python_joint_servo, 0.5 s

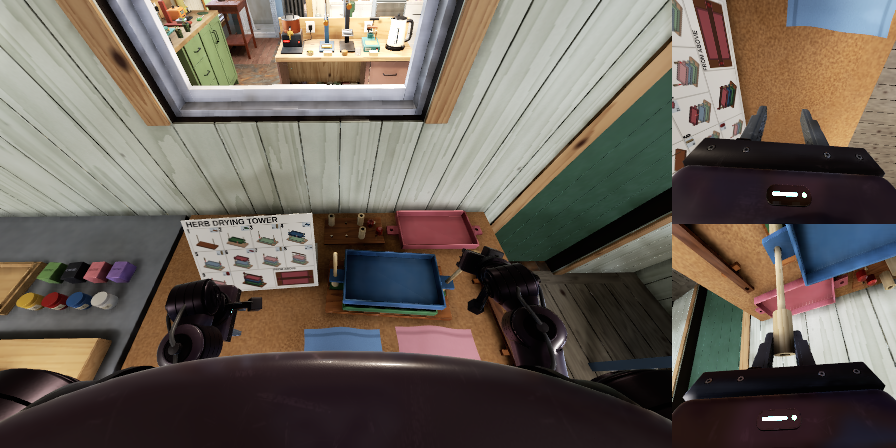R joints -34 11 21 133 -14 -59 35, 407 -379 286, 64 -26 -73, 39 92 0, 26. L joints -41 -2 3 140 9 -96 77, 257 250 230, 6 0 -100, -100 0 -6, 48. Torso joints 941. Base. Head 0 54. Camera 124 0 842, 58 0 -81, 0 -100 0
right.servo_j([-0.599, 0.195, 0.359, 2.320, -0.253, -1.028, 0.606])
right.gripper.move(0.026)
left.servo_j([-0.720, -0.037, 0.058, 2.446, 0.154, -1.668, 1.352])
left.gripper.move(0.048)
torso.move(0.941)
base.move(0.000, 0.000, 0.000)
head.move(-0.001, 0.951)

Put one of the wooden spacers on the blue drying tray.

right.servo_j([-0.615, 0.219, 0.332, 2.304, -0.202, -1.006, 0.594])
right.gripper.move(0.022)
